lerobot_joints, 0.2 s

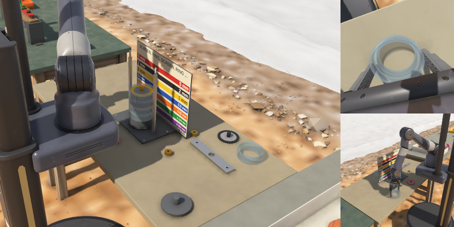R joints -67 66 90 0 24 66, 231 399 29, 0 1 -100, -1 100 1, 104. Torso joints 580. Base. Camera -382 -1077 975, 51 67 -53, 81 -58 5
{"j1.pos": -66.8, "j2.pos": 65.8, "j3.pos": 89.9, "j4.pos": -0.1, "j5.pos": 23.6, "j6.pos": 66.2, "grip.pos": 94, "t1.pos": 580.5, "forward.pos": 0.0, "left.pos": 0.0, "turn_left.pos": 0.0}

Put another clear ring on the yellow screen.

{"j1.pos": -66.3, "j2.pos": 62.6, "j3.pos": 91.8, "j4.pos": -0.1, "j5.pos": 24.9, "j6.pos": 65.7, "grip.pos": 84, "t1.pos": 580.6, "forward.pos": 0.0, "left.pos": 0.1, "turn_left.pos": 0.0}
